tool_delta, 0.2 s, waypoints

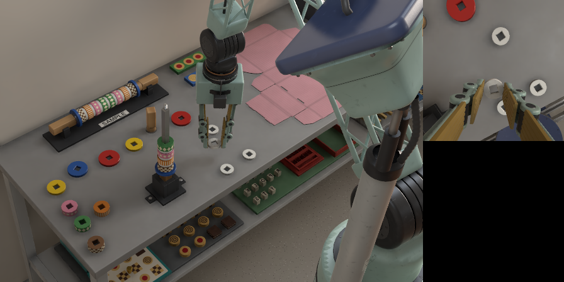R 71 1388 1385, -1 100 1, 100 1 5, 37. Base. Camera 1463, 3 71 70, 100 -4 0

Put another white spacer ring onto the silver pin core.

R491484400500499500494 B500500500
